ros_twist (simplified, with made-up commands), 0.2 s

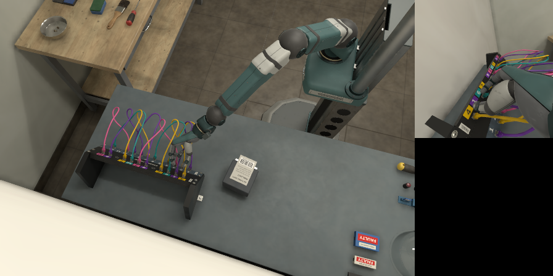R 537 677 1034, -8 82 -57, 100 7 -4, 14, tips 15 26 124, 15 67 125, 6 44 75. Base. Camera 279 937 2090, 16 -34 -93, -95 -31 -5

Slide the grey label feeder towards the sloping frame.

twist: {linear: {x: 0.002, y: -0.005, z: 0.009}, angular: {x: 0.00, y: 0.00, z: 0.00}}
gripper: {position: 0.014}
thumb: {thumb_x: 0.000, thumb_y: 0.000, thumb_z: 0.000}
index: {index_x: 0.000, index_y: 0.000, index_z: 0.000}
middle: {middle_x: 0.000, middle_y: 0.000, middle_z: 0.000}
cmd_vel: {linear: {x: 0.000, y: 0.000}, angular: {z: 0.00}}
